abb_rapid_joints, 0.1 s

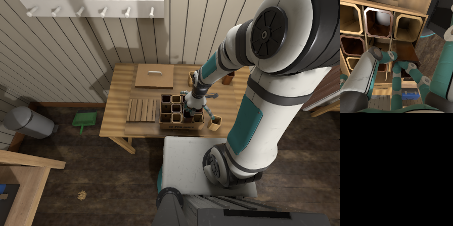R joints -12 14 142 7 28 -131, 361 82 176, -7 4 -100, -73 68 8, 6, tips 0 -11 144, 112 -37 129, 6 9 144, -5 9 144, -111 -36 130. Torso joints 759. Base. Camera 1 190 902, 42 2 -91, 4 -100 0
MoveAbsJ [-12.5,14.1,141.6,7.0,27.8,-130.7], vmax, fine, tool0;
g_MoveTo 5.9;
Set_thumb [0.0,-11.0,143.9];
Set_index [112.2,-36.7,129.1];
Set_middle [6.0,9.4,144.0];
Set_ring [-5.3,9.4,144.3];
Set_little [-111.1,-36.1,129.6];
Set_torso [758.8];
Set_base [0.0,0.0,0.0];

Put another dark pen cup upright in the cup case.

MoveAbsJ [-11.6,19.2,141.5,10.2,22.9,-134.9], vmax, fine, tool0;
g_MoveTo 0.0;
Set_thumb [0.0,-0.5,137.3];
Set_index [112.1,-36.7,129.2];
Set_middle [1.4,2.3,139.0];
Set_ring [-0.9,1.3,139.1];
Set_little [-111.6,-36.1,129.1];
Set_base [0.0,-0.2,0.0];
